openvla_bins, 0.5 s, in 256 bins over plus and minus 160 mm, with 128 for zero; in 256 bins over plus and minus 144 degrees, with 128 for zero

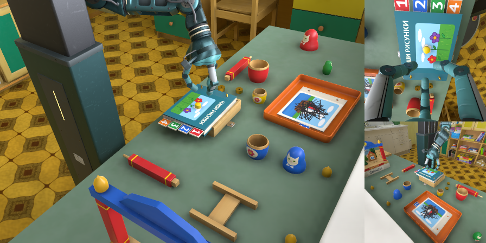R 68 -107 1013, 7 78 62, -45 -53 72, 40, tips 0 -28 152, 24 14 152, -25 14 152. Base. Camera 670, -7 -78 -63

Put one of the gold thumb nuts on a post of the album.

182 89 170 127 124 125 69 128 128 128 128 128 128 128 128 128 128 128 128
